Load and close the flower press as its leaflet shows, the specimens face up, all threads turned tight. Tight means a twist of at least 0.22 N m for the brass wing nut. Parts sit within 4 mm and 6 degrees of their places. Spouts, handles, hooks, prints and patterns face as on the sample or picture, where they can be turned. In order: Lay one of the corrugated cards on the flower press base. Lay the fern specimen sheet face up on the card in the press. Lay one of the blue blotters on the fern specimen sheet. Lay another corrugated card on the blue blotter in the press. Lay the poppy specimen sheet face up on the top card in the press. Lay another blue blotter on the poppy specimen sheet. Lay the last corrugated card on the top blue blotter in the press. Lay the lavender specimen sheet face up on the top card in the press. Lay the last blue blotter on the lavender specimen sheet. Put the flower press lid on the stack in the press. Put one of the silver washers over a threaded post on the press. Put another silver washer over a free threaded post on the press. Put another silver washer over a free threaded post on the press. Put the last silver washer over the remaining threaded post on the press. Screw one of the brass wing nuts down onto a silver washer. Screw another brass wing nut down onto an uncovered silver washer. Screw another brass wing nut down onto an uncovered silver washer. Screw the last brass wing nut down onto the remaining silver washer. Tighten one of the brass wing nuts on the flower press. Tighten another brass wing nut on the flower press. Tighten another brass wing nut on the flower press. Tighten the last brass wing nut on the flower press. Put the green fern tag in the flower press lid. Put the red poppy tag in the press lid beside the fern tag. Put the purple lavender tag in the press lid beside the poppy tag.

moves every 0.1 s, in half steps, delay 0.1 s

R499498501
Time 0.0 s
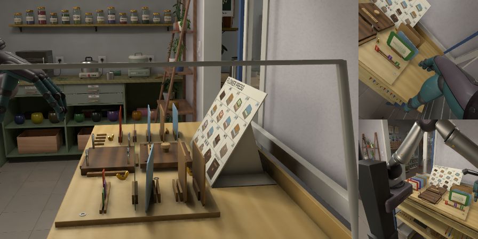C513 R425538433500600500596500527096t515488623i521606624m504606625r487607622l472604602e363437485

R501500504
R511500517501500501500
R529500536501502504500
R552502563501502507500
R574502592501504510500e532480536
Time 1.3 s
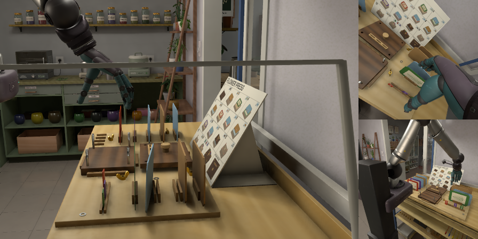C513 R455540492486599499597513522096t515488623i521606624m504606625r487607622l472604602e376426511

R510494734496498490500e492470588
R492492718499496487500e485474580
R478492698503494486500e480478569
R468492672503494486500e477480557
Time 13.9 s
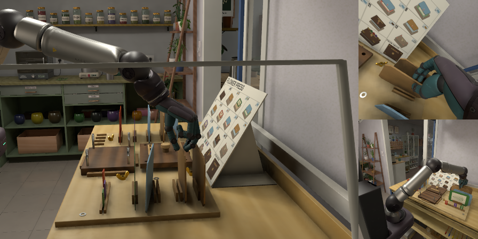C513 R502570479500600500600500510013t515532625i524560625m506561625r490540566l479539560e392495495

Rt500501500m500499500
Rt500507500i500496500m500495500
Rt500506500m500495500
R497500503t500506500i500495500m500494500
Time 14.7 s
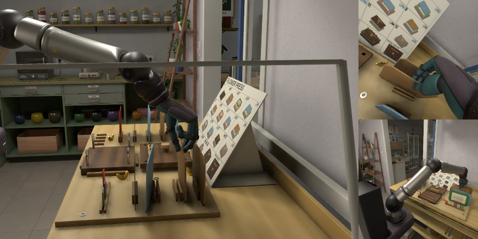C513 R502570479500600500600500509001t515538626i524554626m507554627r490540566l479539560e392495495

Rt501513496i498498498m499496497r500500497l500500498
R497500500t502516495i498497498m499494497l501500497
Rt501514496i499495498r500500497
Rt501512496m500493497r500500497l501501497
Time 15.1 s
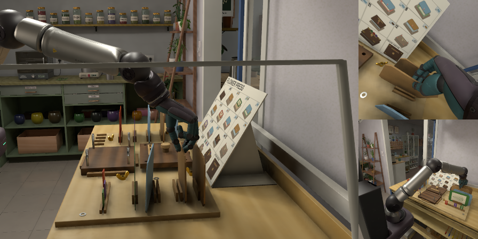C513 R502570479500600500600500510000t515540625i523555625m506555626r490540564l479539557e392495495

R499494501r500500497
R498482504r500500497l500500498
R498462507r500500497l500500498
R497434514500498500500
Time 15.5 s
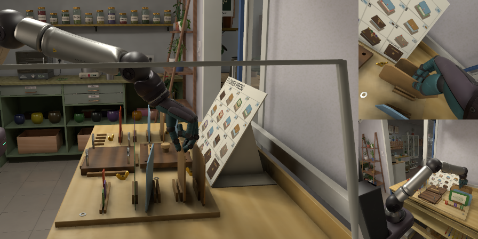C513 R502569480500600500600500510000t515540625i524555625m507554626r490540560l479540555e392494495

R497412528500498503500r500501497l500501498
R495400552498498507500
R492400582500498514500
R492406613498498521500r499501499l500501499
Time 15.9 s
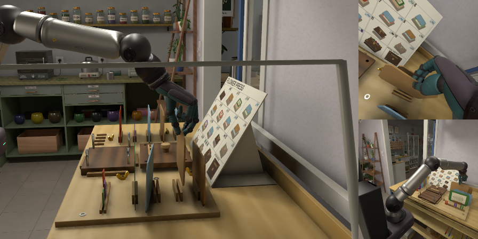C513 R502555485497600500599503510000t515540625i524555625m507554626r491541557l479541552e390491501

R486416633498498527500
R474434641496500531500
R453458633496500534500r500502499
R426490620495500538500
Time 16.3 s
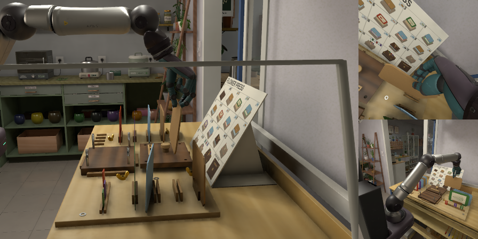C513 R498543506483598498598517511000t515540625i524555625m507554626r490542556l478542552e393489512

R401522602496500542500
R381548589496500545500
R371564582496500545500
R365572576496500545500
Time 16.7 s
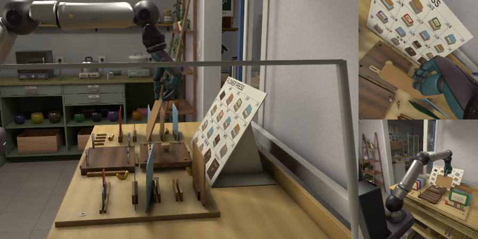C513 R482546523460592496591540510000t515540625i524555625m507554626r490543556l478542551e388484520

R371576571496500542500
R387576561496500540500e484490518
R410568547498500532500
R437556530498500524500
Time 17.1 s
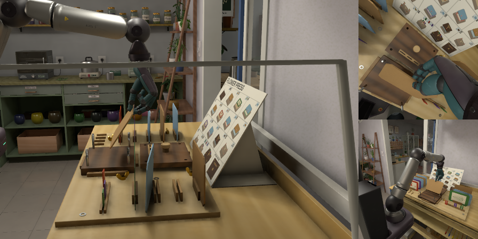C513 R461558534440580494579560509000t515540625i524555625m507554626r490543556l478542551e384481524

R463538516500498514500
hold
R491508503500500503500
hold
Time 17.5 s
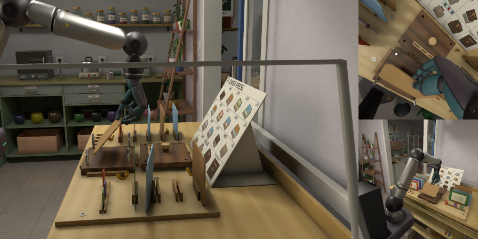C513 R454564537434575493574567509000t515540625i524555625m507554626r490543556l478542551e384481524

hold
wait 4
R499500496
hold
hold
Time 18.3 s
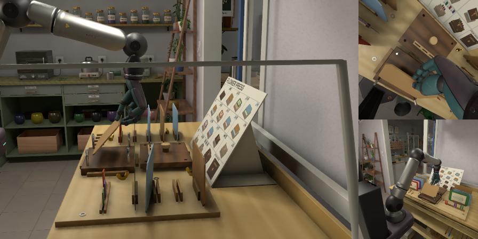C513 R454564537434574493574567508000t515540625i524555625m507554626r490543556l478542551e384481524

hold
hold
R493508498500498500500
R487518498
R482530498500496500500
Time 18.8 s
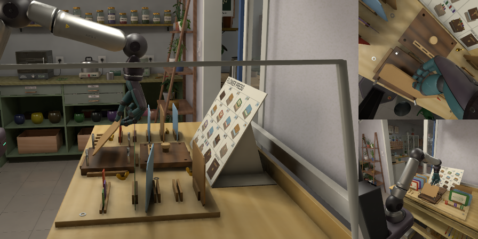C513 R454566536434574492574567509000t515540625i524555625m507554626r490543556l478542551e384481524

R482540498
R494550500
R511556500499498499500
R525562501
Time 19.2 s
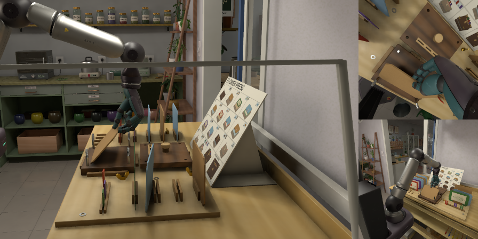C513 R453573536434574491574567510000t515540625i524555625m507554626r490543556l478542551e386483524

R532564502
R528566501500500500500
R524562502
R516550499t502511496i498493497m499491495l500500499
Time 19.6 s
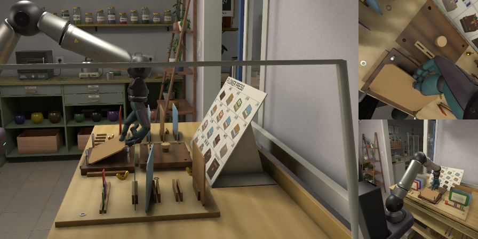C513 R458584537434574491573567510000t515541624i524556626m507555627r490543556l478542551e393489525

R508534500
R504518499
hold
hold
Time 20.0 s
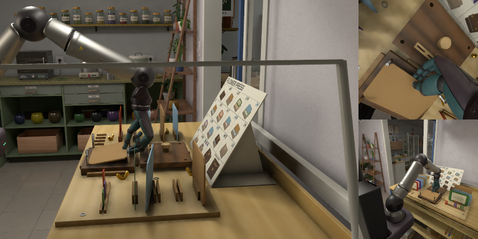C513 R459588537433574491573567510001t515541624i524557626m507556627r490544556l478542551e395491525

hold
Rt502510497i498491497
hold
Rt501505499i499495499m499495498
Rt500501500i500500499m500500501
R504498499t500498500i500502500m500502500
R511498500500500500500t500496500i500504500m500504499
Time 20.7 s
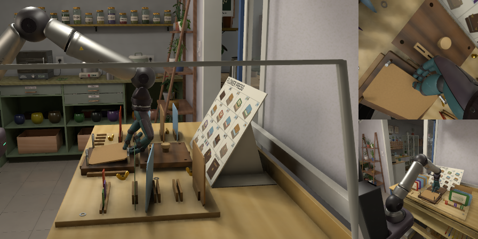C513 R459588537434574491574567510003t515540624i524560626m507558628r490544556l478542551e395491525

R517486500502500496500t500492500i499506500m500507498r500499502l500499501
R518468502502500487500t500491500i499504499m499506498r500496504l501498505
R514444500502500476500t500495500i500500499m499502499r500499504l501499504
R507422499504502466500r500498504l501498504
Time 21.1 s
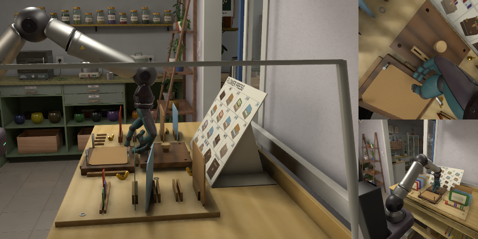C513 R463585537438578491577563510017t515532624i524564626m506564626r490541559l478540554e394490525

R501424499504502466500i500498500m500498500r500500506l500499504
R499448499
Rl500501503
Rr500500502l501500502
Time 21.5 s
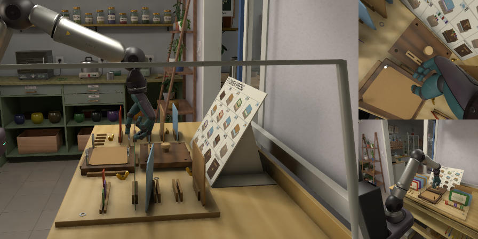C513 R463576537450586493585551511015t515531624i524562626m506562626r490541565l478539558e385482524

Rl501500501
hold
R497496497t500501500i500499500m500499500
R499492484502500496500t501506498i500496499m500496498r500500499
R502484468502500493500t500501500i500499500m500499500r500499500
